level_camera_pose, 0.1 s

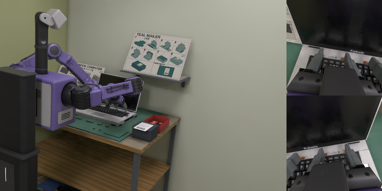R -96 599 1899, 32 68 66, 90 0 -44, 60. L -229 599 1964, 31 68 66, 90 0 -43, 60. Base. Camera 1486, 3 26 97, 100 -10 0
R476650725532568566590500456060 L443650741531568566590500457060 B500500500

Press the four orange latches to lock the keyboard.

R477652727532568566590500456060 L444653744532568566590500457060
